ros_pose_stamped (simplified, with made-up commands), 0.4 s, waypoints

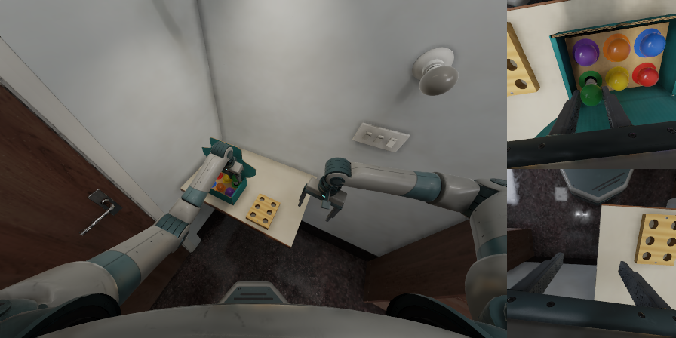R 453 -255 167, 0 0 -100, 55 83 0, 110. L 677 97 94, 22 -11 -97, 47 88 1, 41. Base. Head 0 50. Camera 133 -2 825, 64 0 -77, 0 -100 0
right_pose: {position: {x: 0.4526, y: -0.2552, z: 0.1674}, orientation: {x: 0.288, y: 0.958, z: 0.000, w: 0.001}}
right_gripper: {position: 0.1095}
left_pose: {position: {x: 0.6770, y: 0.0973, z: 0.0944}, orientation: {x: 0.240, y: 0.963, z: -0.027, w: 0.119}}
left_gripper: {position: 0.0413}
base: {forward: 0.0000, left: 0.0000, turn_left: 0.000}
head: {pan: 0.000, tilt: 0.874}

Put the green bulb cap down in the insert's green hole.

right_pose: {position: {x: 0.4527, y: -0.2547, z: 0.1675}, orientation: {x: 0.289, y: 0.957, z: -0.001, w: 0.003}}
left_pose: {position: {x: 0.6773, y: 0.0971, z: 0.0603}, orientation: {x: 0.243, y: 0.962, z: -0.030, w: 0.120}}
left_gripper: {position: 0.0393}
base: {forward: 0.0000, left: 0.0004, turn_left: 0.000}
